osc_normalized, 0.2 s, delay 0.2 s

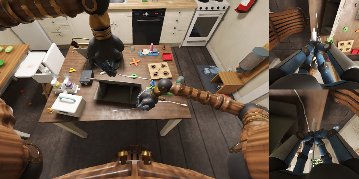R 464 -34 156, -4 47 -88, -75 57 34, 0, tips 0 -9 180, 13 1 177, 1 10 180, -9 1 181. L 462 104 535, 0 -1 -100, 72 70 -1, 1, tips 0 11 182, 10 1 183, 0 -9 183, -9 1 183. Base. Head 0 57. Camera 107 0 939, 54 0 -84, 0 -100 0

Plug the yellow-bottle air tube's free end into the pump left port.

[0.018, -0.180, 0.221, -0.109, -0.008, -0.002, 1.00, 0.000, 0.000, 0.000, 0.000, 0.000, 0.000, 0.000, 0.000, 0.000, 0.000, 0.000, 0.000, 0.010, 0.141, -0.076, 0.006, -0.010, 0.014, 1.00, 0.000, 0.000, 0.000, 0.000, 0.000, 0.000, 0.000, 0.000, 0.000, 0.000, 0.000, 0.000, 0.000, 0.000, 0.000, 0.000, 0.000]
